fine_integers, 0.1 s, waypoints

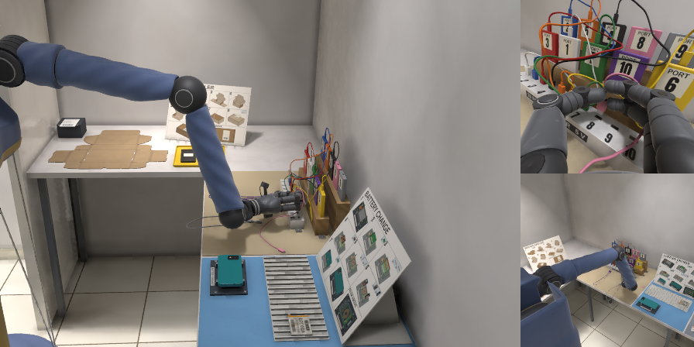R 290 -1162 90, 61 -79 -1, -78 -61 18, 0, tips 0 -13 159, 15 5 160, -15 10 159. Base. Camera -1538 -1182 1012, 91 8 -42, 10 -99 3
28978,-116173,8972,17093,-6531,15468,0,0,-1308,15865,1517,489,15959,-1517,961,15909,0,0,0

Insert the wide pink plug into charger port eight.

28979,-116195,9045,17031,-6596,15424,0,0,-1034,15699,1517,432,15923,-1517,754,15849,0,0,3
